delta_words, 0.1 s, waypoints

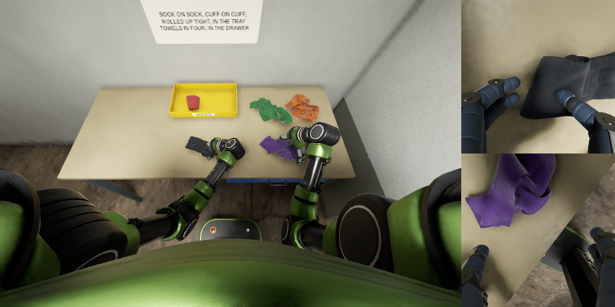R 274 701 370, 0 100 0, 61 0 -79, 126, tips 0 -75 145, 12 74 147, -12 74 146. L -87 827 422, -22 96 17, -76 -28 58, 46, tips 0 32 146, 12 -31 147, -12 -31 146. Base. Head 0 63. Camera 1674, 0 89 45, 100 0 0

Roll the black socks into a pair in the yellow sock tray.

R left 1 tipaway 0t500500500i500500500m500500500 L left 3 away 2 tipaway 2 tipleft 3 close 9t500496500i500505500m500504500 B501500500 E500500
